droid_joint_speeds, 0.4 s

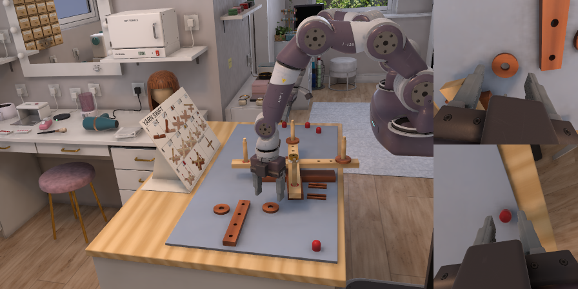R joints 38 53 22 72 19 20 -45, 484 -485 64, 25 -5 -97, -18 -98 1, 37. L joints 4 38 34 87 0 22 65, 449 218 68, -1 0 -100, 94 -34 -1, 66. Torso joints 785. Base. Camera 269 1273 703, 28 -88 -40, -96 -27 -8

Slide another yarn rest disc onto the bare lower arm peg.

[0.00, 0.00, 0.00, 0.00, 0.00, 0.00, -0.01, 0.60, -0.03, 0.24, 0.06, -0.14, 0.00, -0.16, 0.03, 0.30, 0.000, 0.000, 0.000, 0.000]
